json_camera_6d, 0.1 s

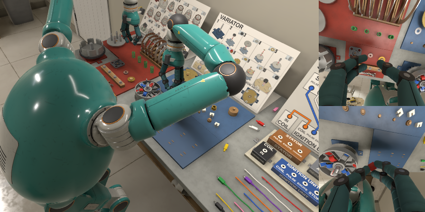R 40 -77 978, -10 87 48, 78 37 -51, 3, tips 0 -12 146, 12 13 148, -12 5 145. L -127 -303 1161, -4 70 71, 74 50 -45, 20, tips 0 20 146, 12 -18 146, -12 -18 146. Base. Camera 1644, 4 -70 -71
{"right": {"position": [0.040, -0.077, 0.978], "rotation": [0.621, -0.319, 0.716, 0.777, 0.370, -0.509], "gripper": 0.003, "thumb": [0.000, -0.012, 0.146], "index": [0.012, 0.013, 0.148], "middle": [-0.012, 0.005, 0.145]}, "left": {"position": [-0.127, -0.303, 1.161], "rotation": [0.672, -0.504, 0.542, 0.739, 0.500, -0.451], "gripper": 0.020, "thumb": [0.000, 0.020, 0.146], "index": [0.012, -0.018, 0.146], "middle": [-0.012, -0.018, 0.146]}, "base": [0.000, 0.000, 0.000]}

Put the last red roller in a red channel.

{"right": {"position": [-0.008, -0.087, 0.984], "rotation": [0.315, -0.447, 0.837, 0.949, 0.153, -0.276], "gripper": 0.000, "thumb": [0.000, -0.006, 0.143], "index": [0.012, 0.004, 0.145], "middle": [-0.012, 0.005, 0.145]}, "left": {"position": [-0.127, -0.303, 1.161], "rotation": [0.672, -0.505, 0.542, 0.739, 0.499, -0.452], "gripper": 0.021, "thumb": [0.000, 0.020, 0.146], "index": [0.012, -0.017, 0.147], "middle": [-0.012, -0.018, 0.146]}, "base": [0.000, 0.000, 0.000]}
